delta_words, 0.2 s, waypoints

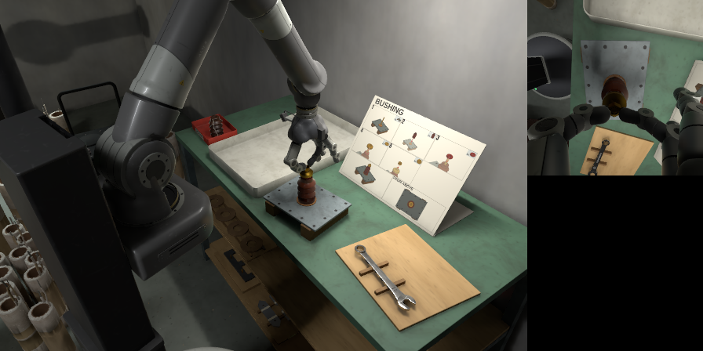R 87 703 1029, 0 100 0, 77 0 64, 11, tips 0 -19 158, 30 98 175, 0 16 160, -30 100 174. Base. Camera 885, -4 58 82, 100 6 0

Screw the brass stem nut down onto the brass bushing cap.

R down 1 cw 27 close 11t500506497i500499501m500493497r500496501
